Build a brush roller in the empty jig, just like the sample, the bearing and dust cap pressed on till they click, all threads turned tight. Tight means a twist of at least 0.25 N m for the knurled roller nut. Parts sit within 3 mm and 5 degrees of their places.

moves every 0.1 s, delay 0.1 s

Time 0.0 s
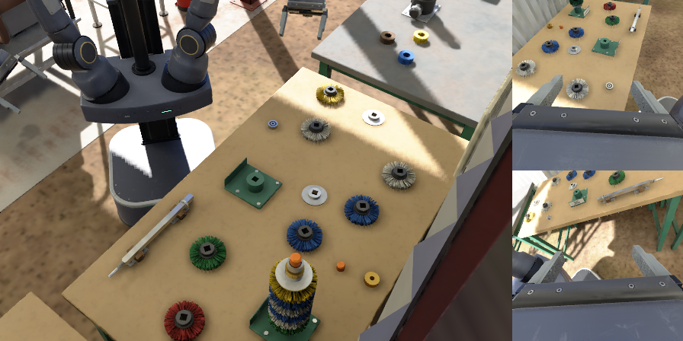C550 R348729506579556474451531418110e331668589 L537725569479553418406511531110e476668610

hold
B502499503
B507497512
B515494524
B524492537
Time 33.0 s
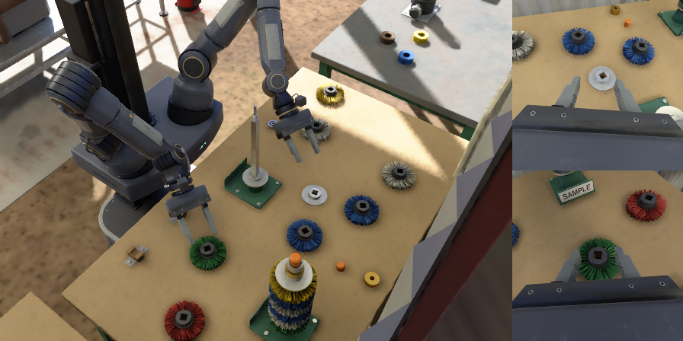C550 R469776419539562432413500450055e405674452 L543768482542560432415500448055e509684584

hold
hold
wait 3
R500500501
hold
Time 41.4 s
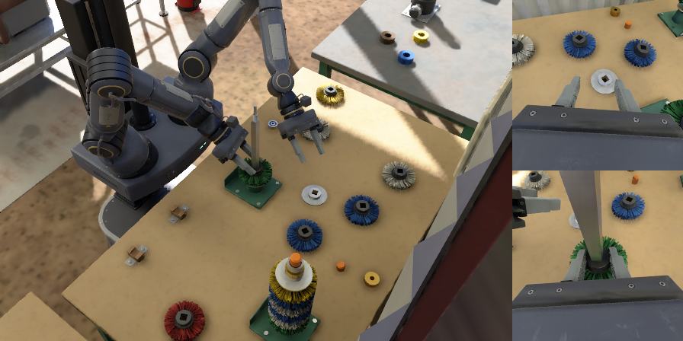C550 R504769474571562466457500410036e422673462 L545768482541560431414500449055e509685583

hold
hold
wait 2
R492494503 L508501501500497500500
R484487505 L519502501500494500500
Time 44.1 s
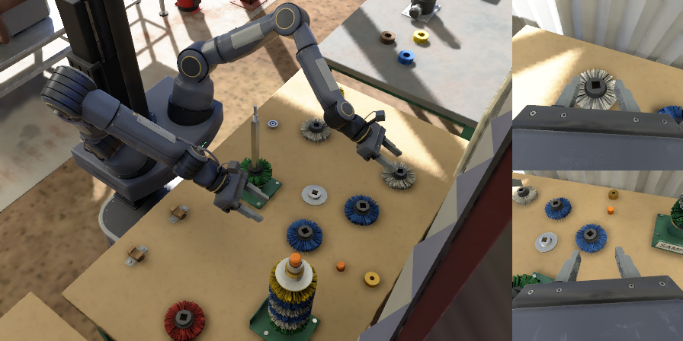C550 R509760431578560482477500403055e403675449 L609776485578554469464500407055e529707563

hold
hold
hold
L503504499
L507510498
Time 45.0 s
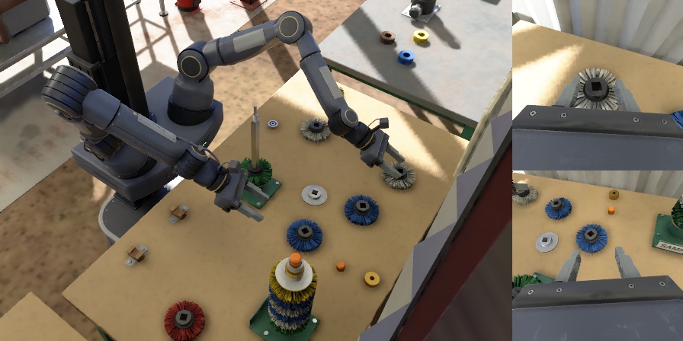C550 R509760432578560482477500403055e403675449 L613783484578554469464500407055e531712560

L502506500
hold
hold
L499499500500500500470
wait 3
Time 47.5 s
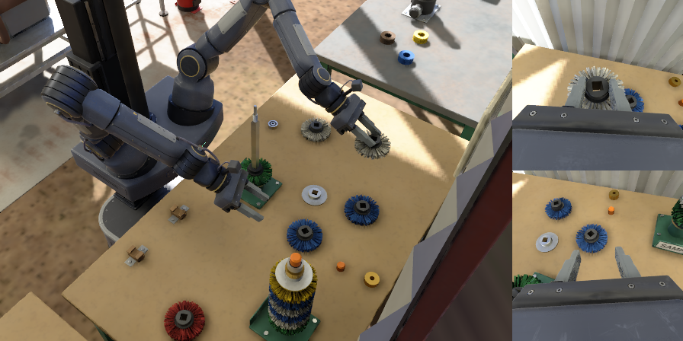C550 R509760432578560482477501403055e403675449 L584745480574554459452500412036e513687571

L459460497500506500500
L459461497500505500500
L458462496500505500500
L456462496500505500500
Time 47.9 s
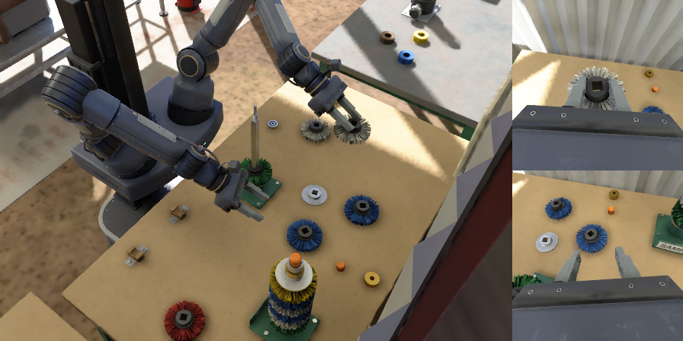C550 R509760432578560482477501403055e403675449 L567729479570554454445500416036e502678577

L456463496500505500500
L454464496500506500500
L453465496500506500500
L452466496500506500500
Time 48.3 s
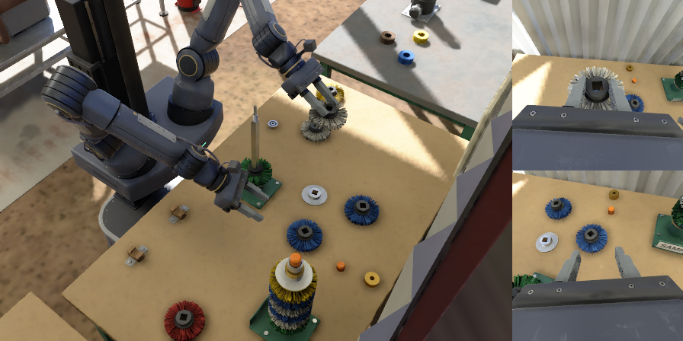C550 R509760432578560482477501403055e403675449 L549714477566554448439500421036e492673583

L452469496500506500500
L449471495500506500500
L447475495500506500500
L447480496500506500500
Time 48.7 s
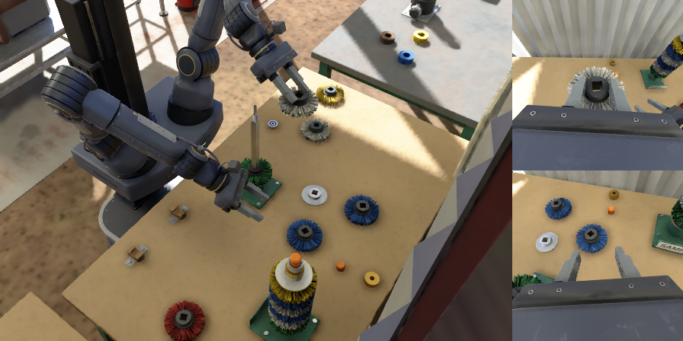C550 R509760432578560482477501403055e403675449 L528702475562554443432500427036e484671586

L449486496500505500500
L453492496500505500500
L462497497500504500500
L475501499
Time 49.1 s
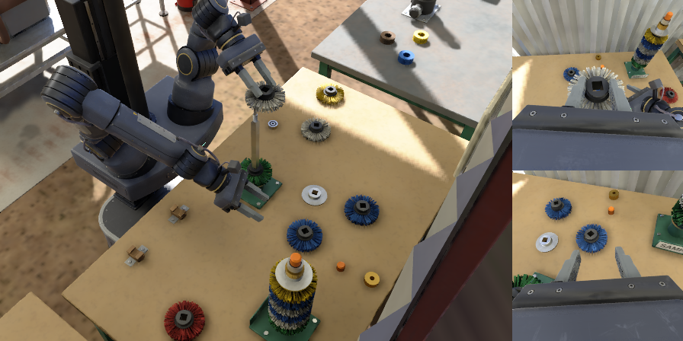C550 R509760432578560482477501403055e403675449 L508697474557554439427500432036e481670587

L487502500500501500500
L495501500
hold
hold
L501508501
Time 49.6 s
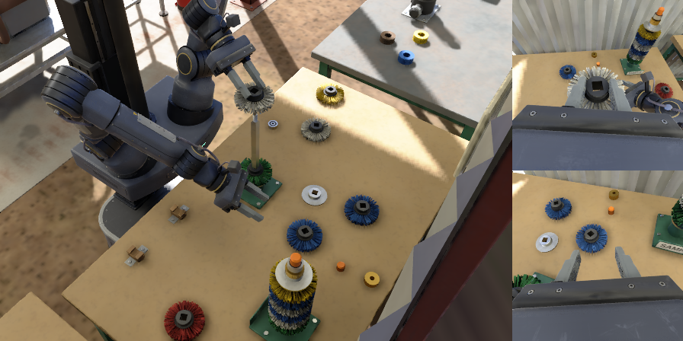C550 R509760432578560482477501403055e403675449 L503697473557554438426500433036e480670587

L502518501
L502528501
L500533501
L499531501
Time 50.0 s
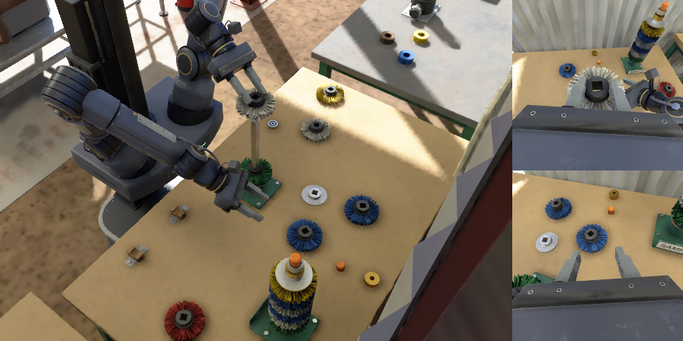C550 R509760432578560482477501403055e403675449 L504704473557554438426500433036e480670587

L499525501e507502496
L499523501
L499525501
L499534501
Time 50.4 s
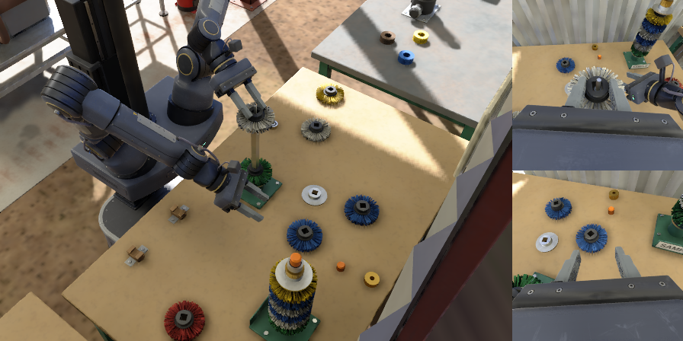C550 R509761432578560482477501403055e403675449 L504716473557554438426500433036e483670586

L500543501
L500550501
L499552501
L499553501
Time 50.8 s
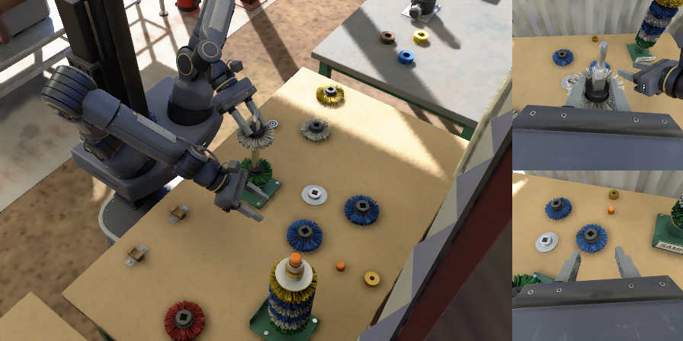C550 R509760432578560482477501403055e403675449 L504733473557554438426500433036e488671580

L499549501
L499540501e525513470
L499532501
L500522501
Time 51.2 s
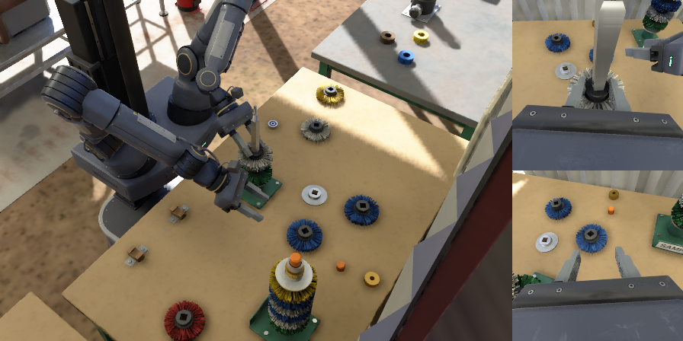C550 R509760432578560482477501403055e403675449 L504753473556554438426500433036e498676567

L500515501500500500519
L500507501
hold
hold
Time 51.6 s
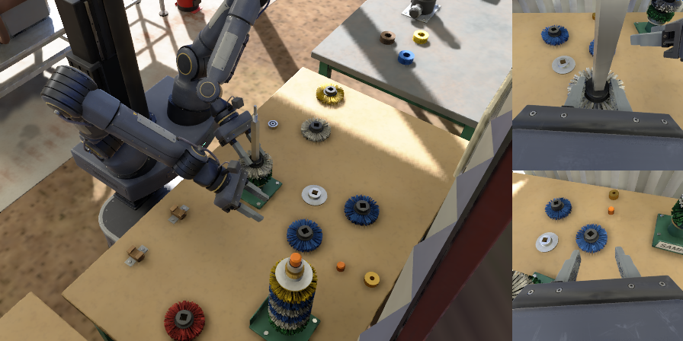C550 R509760432578560482477501403055e403675449 L504760473556554438426500433045e502679562

hold
hold
L494494507
L490489514
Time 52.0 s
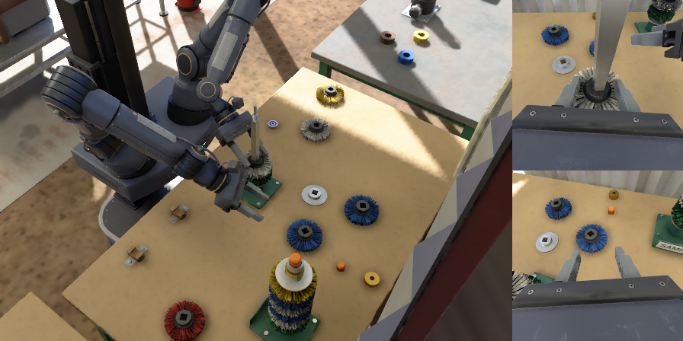C550 R509760432578560482477501403055e403675449 L504760473556554438426500433055e502679562

L492486523500499500500
L500488529500498500500
L516494532500496500500
L532501532500494500500
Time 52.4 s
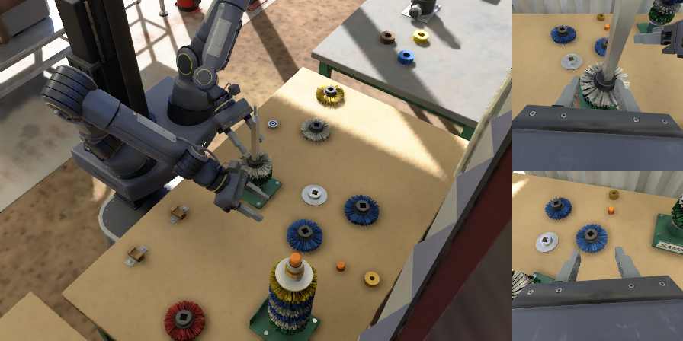C550 R509760432578560482477501403055e403675449 L503755483558554439427500432055e495674572

L545508527500493500500
L550511519500492500500
L554512508500491500500
L553513498500491500500
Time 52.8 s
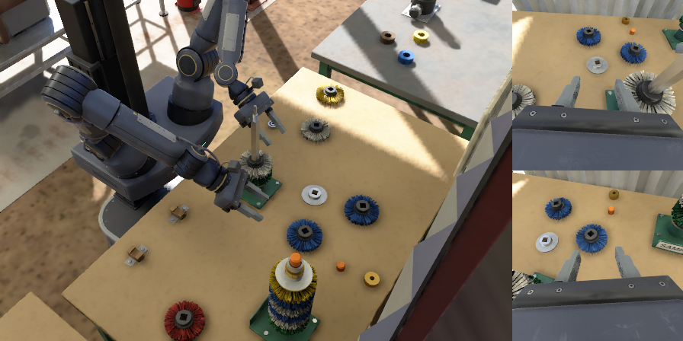C550 R509760432578560482477501403055e403675449 L522759493564554445435500424055e492673582

L552513489500490500500
L550514481500491500500
L547514473500491500500e538526470
L543513470500491500500
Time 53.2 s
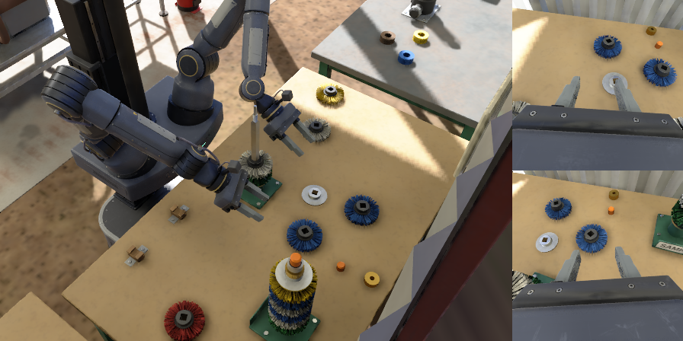C550 R509760432578560482477500403055e403675449 L544765487570555454445500416055e505680574

L540512466500492500500
L538512463500493500500
L537512460500493499500
L535512459500492499500
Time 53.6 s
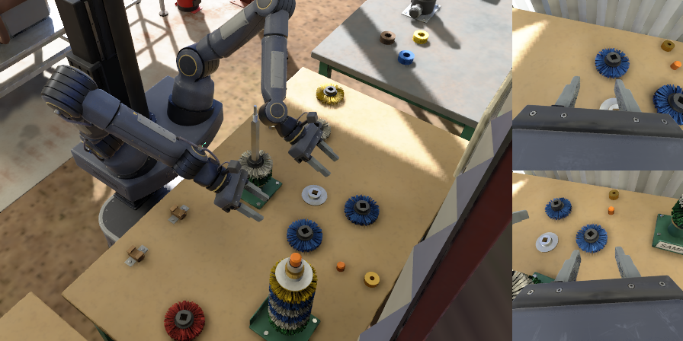C550 R509760432578560482477500403055e403675449 L561771473574555463455500411055e517691561

L530510460500493500500
L526509462499494500500
L519506470499496500500
L513504479
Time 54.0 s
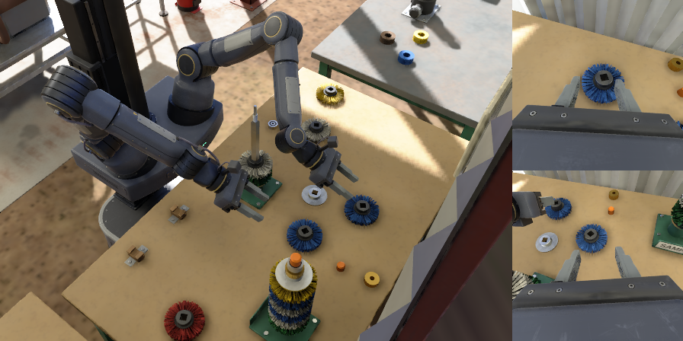C550 R509760432578560482477500403055e403675449 L574775457578555470464500407055e522703544

L506501489500499500500
hold
L498499499
hold
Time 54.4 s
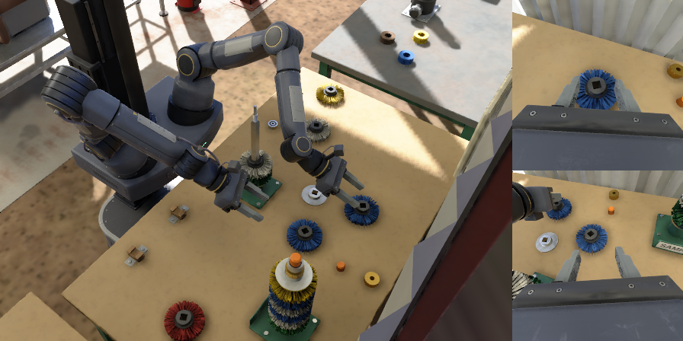C550 R509760432578560482477501403055e403675449 L576776453578555472466500406055e522707539

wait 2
L503505499
L507511498
L510515497
L509515497
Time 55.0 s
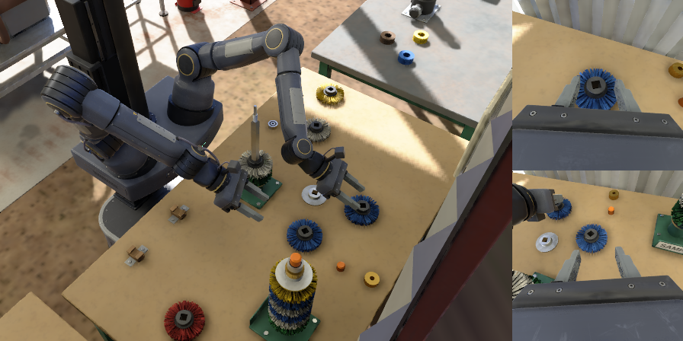C550 R509760432578560482477501403055e403675449 L577779452578556471465500406055e523709538

L507514498
L504511499
L502506500
hold
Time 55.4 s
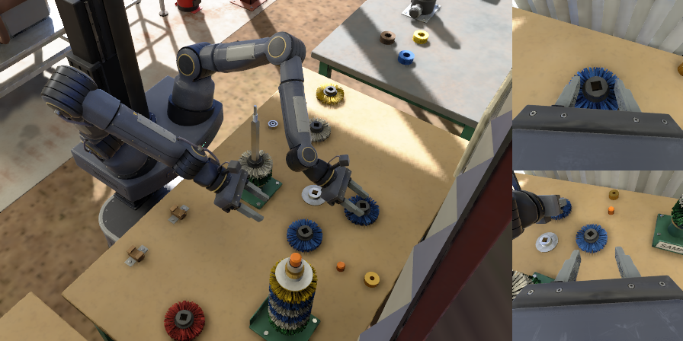C550 R509760432578560482477501403055e403675449 L581785451578555471465500406055e524714536

hold
L499499501500500500470
hold
hold
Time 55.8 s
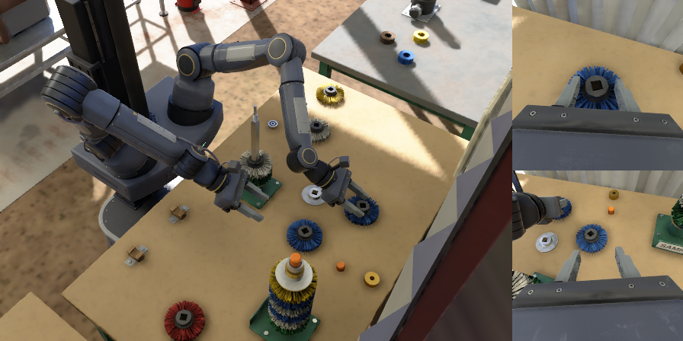C550 R509760432578560482477501403055e403675449 L581785451578555471465500406054e524714536

hold
hold
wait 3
L499490501
L499479501
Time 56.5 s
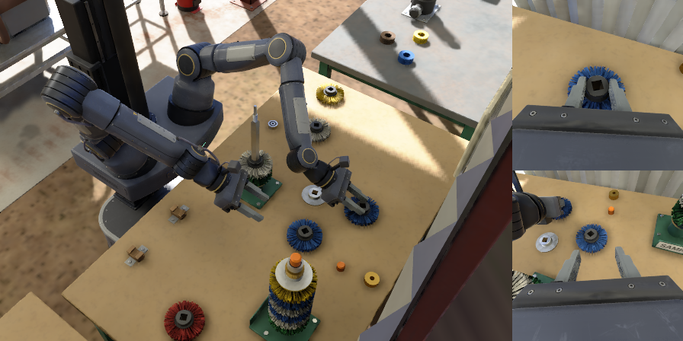C550 R509760432578560482477501403055e403675449 L581785451578556471465500406037e524714535

L496464501499501500500
L493456502500503500500
L488448503500505500500
L484447504500506500500
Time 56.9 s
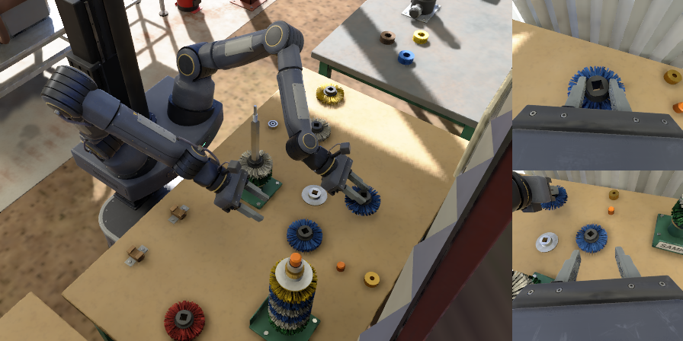C550 R509760432578560482477501403055e403675449 L579770452577556469463500407037e522707539

L482448505500506500500
L481448505500507500500
L478448506500507500500
L477449507500507500500
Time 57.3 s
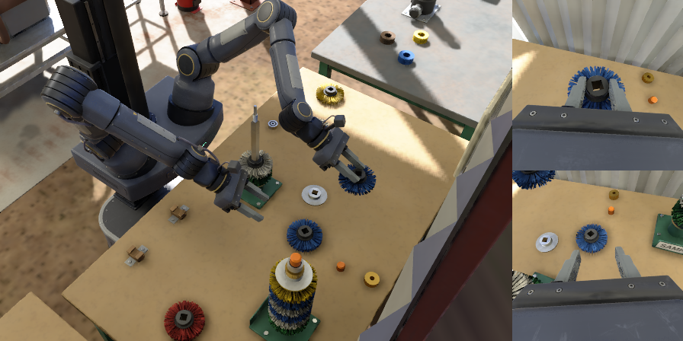C550 R509760432578560482477501403055e403675449 L571749453574556462454500411037e517695549

L475451507500507500500e488482523
L473451507500508500500
L471455508500508500500
L468455509500508500500
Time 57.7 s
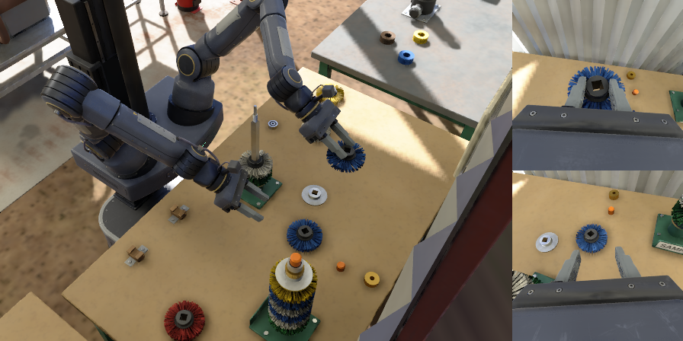C550 R509760432578560482477501403055e403675449 L561729456569556454445500417037e511686559

L465459510500508500500
L462461511500508500500
L458463513500508500500
L456467513500508500500
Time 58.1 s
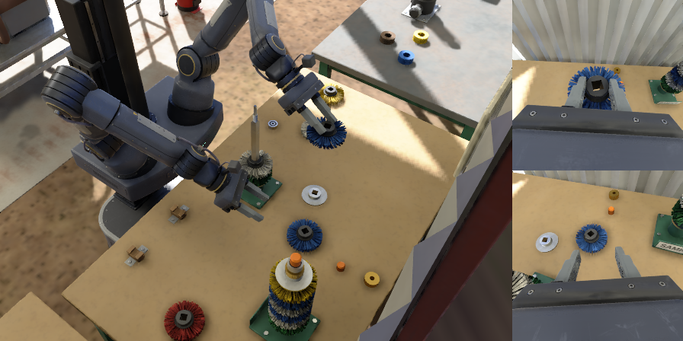C550 R509760432578560482477501403055e403675449 L546712460564556447436500423037e503679569

L454471514500508500500
L452476515500508500500
L450481515500508500500
L448484516500508500500
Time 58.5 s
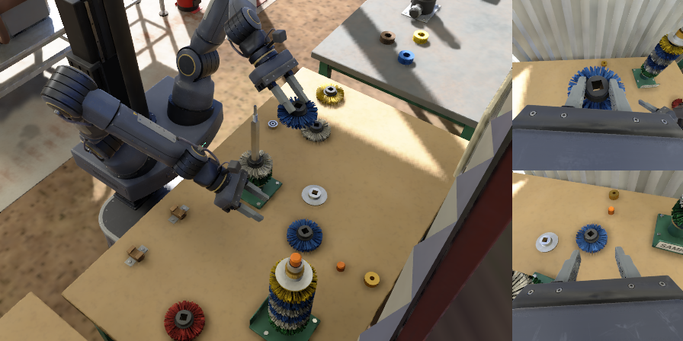C550 R509760432578560482477501403055e403675449 L527701466557555439427500432037e494674579

L451490515500507500500
L455494514500506500500
L466498510500504500500
L476499507500503501500
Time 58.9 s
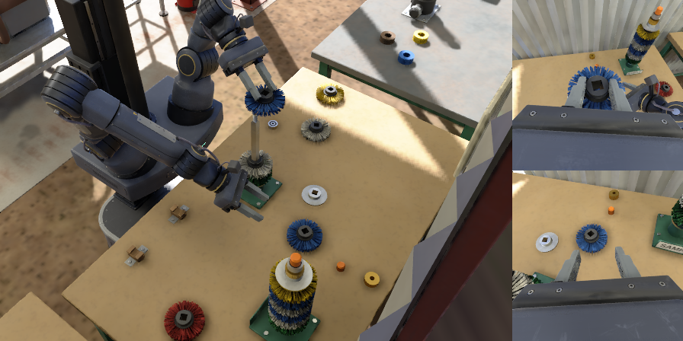C550 R509760432578560482477501403055e403675449 L507697472551555434421500439037e482671588

L488500504
L495499502500501500500
hold
hold
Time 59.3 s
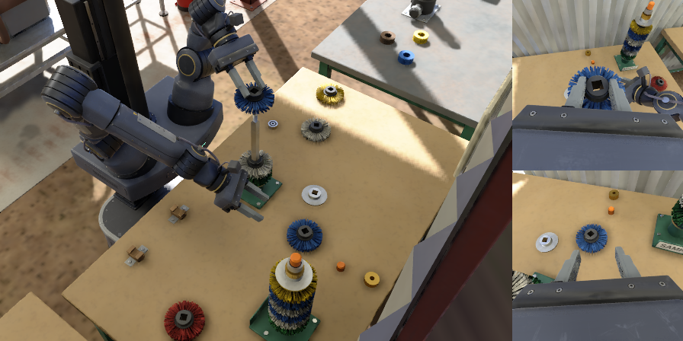C550 R509760432578560482477501403055e403675449 L503697473550556433420500440037e479670590

L501508501
L502519501
L502529501
L500534501
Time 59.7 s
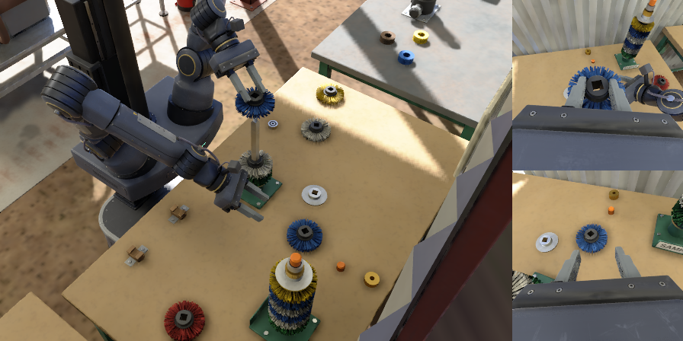C550 R509760432578560482477501403055e403675449 L504703473550555433420500440037e479670591

L499531501
L499526501
L500523501
L500527501
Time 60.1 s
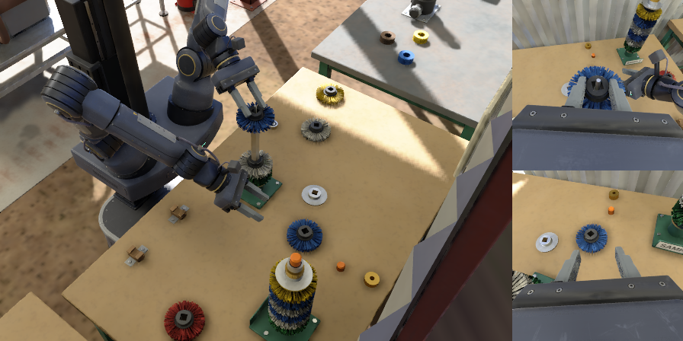C550 R509760432578560482477501403055e403675449 L504715473550555433420500440037e480670590

L499536500
L499546500
L499551501e527506479
L499551501e530509476
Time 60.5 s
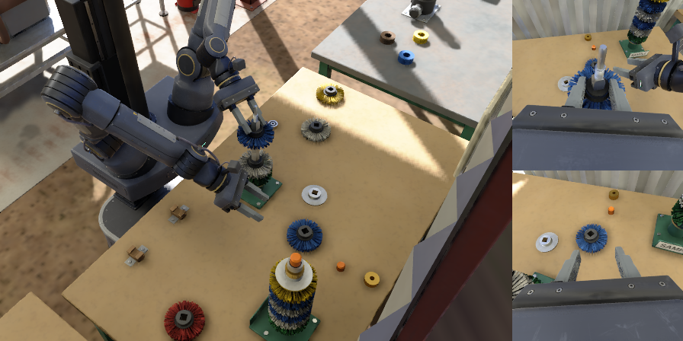C550 R509760432578560482477501403055e403675449 L504732473550555433420500440037e485671586

L500543501e527510476
L500533501
L499522501
L499515501500500500519
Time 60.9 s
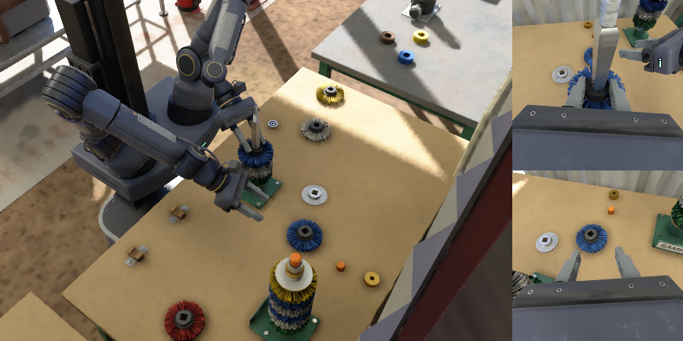C550 R509760432578560482477501403055e403675449 L504749473549556433420500441037e496675576

L499507500
hold
hold
hold
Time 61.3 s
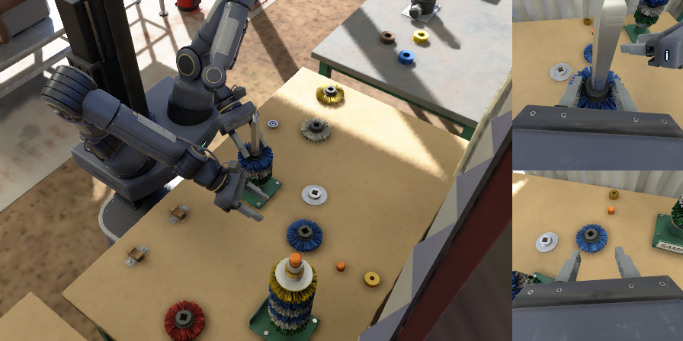C550 R509760432578560482477501403055e403675449 L504752473550555433420500440055e498676573

hold
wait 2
L495495508
L492489516500499500500
L493486526500497500500
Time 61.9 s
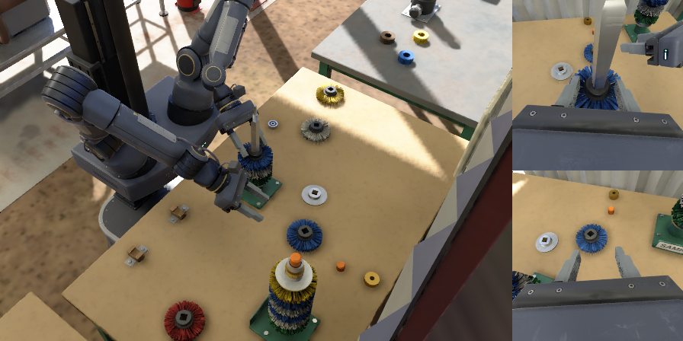C550 R509761432578560482477501403055e403675449 L503751475550556433420500440056e497675574

L500488533500495500500
L515496538501491501500
L529504541501488501500
L537512541501486502500
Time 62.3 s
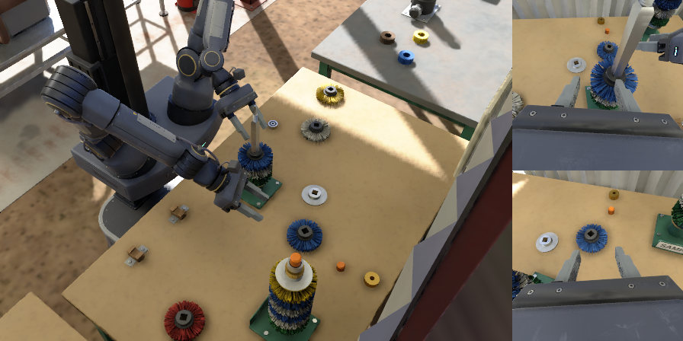C550 R509760432578560482477501403055e403675449 L506747489555556439426500433056e483671588

L539516541501485502500
L539519540501485501500
L538522541501485501500
L537523539501485501500
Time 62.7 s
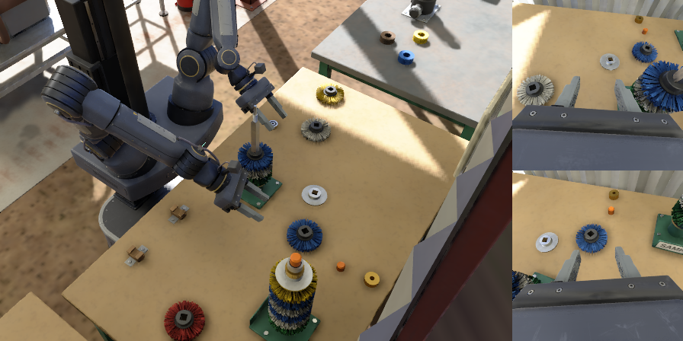C550 R509760432578560482477501403055e403675449 L522754505565558452441499419056e476670593

L537526540501485501500
L536527538501485501500
L534528538501485501500
L532527535501486501500
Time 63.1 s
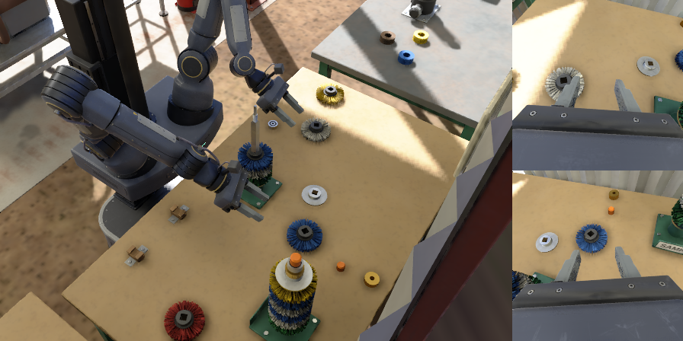C550 R509760432578560482477501403055e403675449 L538766521573560467460499409056e482671592

L528525531501487501500
L522520524501490501500e526512500
L514513516501493500500
L507506509
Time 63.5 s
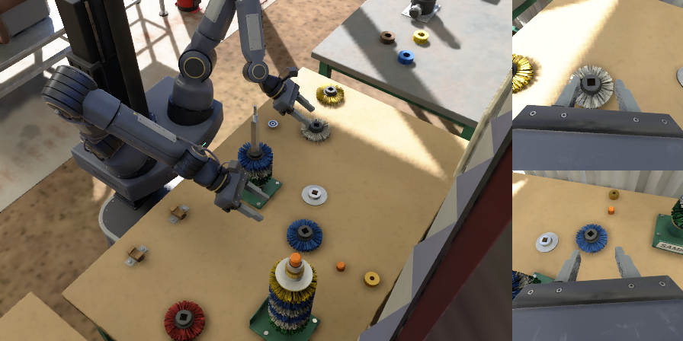C550 R509760432578560482477500403055e403675449 L548775532576562480475500403056e494676590

L502501503500499500500
hold
hold
L503505499
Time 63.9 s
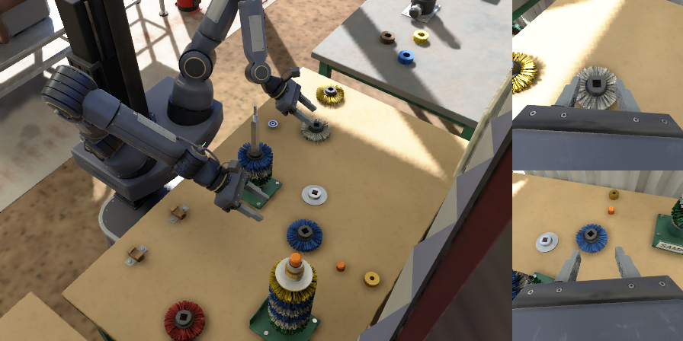C550 R509760432578560482477500403055e403675449 L550776534576562482477500403056e496677590

L507511498
L509516498
L509516498
L507514499
